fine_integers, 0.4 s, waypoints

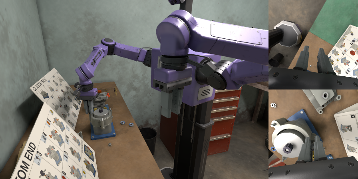R 521 -171 126, 0 0 -100, 81 -59 0, 11. L 419 330 318, 0 0 -100, 100 7 0, 26. Base. Camera 718 639 534, -48 -81 -34, -86 51 -1
52069,-17064,12608,-27972,-14285,48,1124,41917,32996,31783,21365,23020,17,2560,0,0,0

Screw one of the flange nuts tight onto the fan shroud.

52246,-17153,12455,-27968,-14277,71,2624,42068,32941,31738,21375,23031,10,2560,7,0,-1
